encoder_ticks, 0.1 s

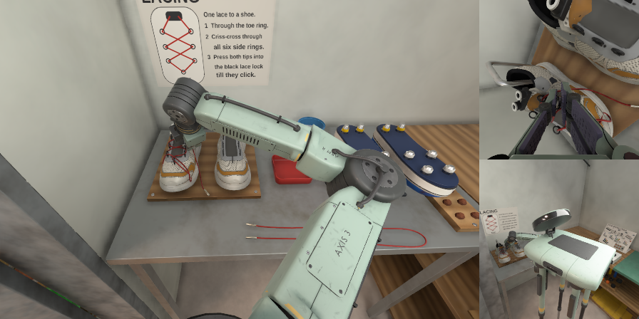R joints 64 95 -73 117 74 -83 -51, 782 -40 124, 57 -1 -82, -79 -25 -55, 6. Torso joints 600. Base. Head -17 41. Camera 236 -25 517, 72 -22 -66, -29 -96 0
2773,3126,1217,3379,2885,1109,1472,6,600,0,0,2048,1853,2518

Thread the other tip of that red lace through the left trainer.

2773,3126,1217,3380,2885,1108,1473,0,600,0,0,2048,1854,2518
